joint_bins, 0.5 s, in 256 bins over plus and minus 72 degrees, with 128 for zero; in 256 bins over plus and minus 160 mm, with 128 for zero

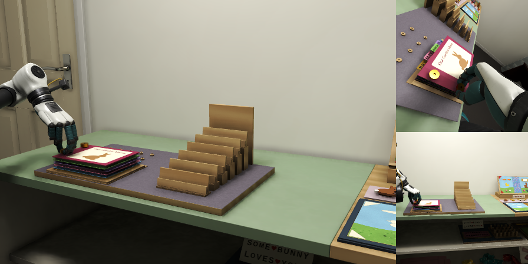R joints -3 4 102 -32 -110 104, 296 -356 78, 0 0 -100, -38 -92 0, 15, tips 14 32 123, 24 62 124, 5 62 124, -10 43 56, -22 42 51. Torso joints 432. Base. Camera -793 -989 400, 95 21 -23, 21 -98 -1

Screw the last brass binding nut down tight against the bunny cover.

124 127 132 126 135 118 2 127 121 131 129 132 130 128 131 130 128 128 128 128 128 128 128 128 128 128
